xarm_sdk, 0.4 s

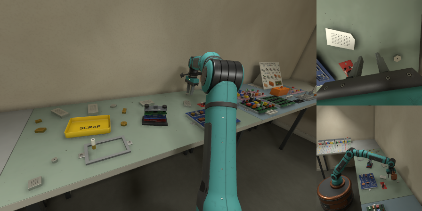R 702 -628 62, 0 1 -100, 95 -30 0, 37. Base. Camera 80 244 436, 67 -60 -44, -64 -77 8
arm.set_servo_cartesian([701.7, -627.6, 61.6, -179.7, -0.2, 72.5])
arm.set_gripper_position(287)
base.move(0.0, 0.0, 0.0)

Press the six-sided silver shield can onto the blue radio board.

arm.set_servo_cartesian([777.0, -703.8, 45.8, -179.9, -0.2, 70.4])
base.move(0.0, -0.1, 0.0)
